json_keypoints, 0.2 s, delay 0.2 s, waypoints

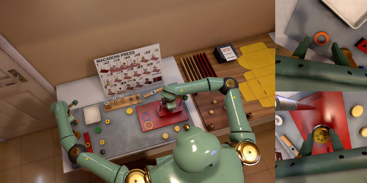R 462 -55 121, -1 -13 -99, -99 11 0, 40. L 566 561 55, 0 0 -100, -92 -40 0, 57. Base. Camera 75 193 1240, 43 -6 -90, -26 -96 -5
{"right": {"points": [464.0, -39.6, 239.7, 492.5, -58.1, 120.8, 432.5, -51.3, 120.7]}, "left": {"points": [566.0, 561.2, 175.2, 530.3, 545.9, 55.3, 600.9, 576.5, 55.1]}, "base": [0.0, 0.0, 0.000]}

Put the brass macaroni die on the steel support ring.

{"right": {"points": [461.9, -54.9, 239.0, 485.8, -58.6, 119.1, 439.0, -53.3, 118.9]}, "left": {"points": [565.6, 560.9, 175.2, 529.9, 545.5, 55.4, 600.5, 576.1, 55.1]}, "base": [0.1, 0.3, 0.000]}
